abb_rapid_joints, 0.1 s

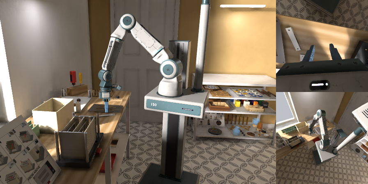R joints 95 43 26 124 -49 23 29, 177 -386 107, 0 1 -100, 84 53 0, 46. Torso joints 599. Base. Camera 1325 303 623, -89 -36 -29, -38 92 1
MoveAbsJ [95.1,43.2,25.9,124.3,-49.0,23.4,28.7], vmax, fine, tool0;
g_MoveTo 45.9;
Set_torso [599.0];
Set_base [0.0,0.0,0.0];

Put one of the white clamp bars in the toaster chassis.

MoveAbsJ [104.8,46.6,28.3,119.0,-49.5,27.2,16.0], vmax, fine, tool0;
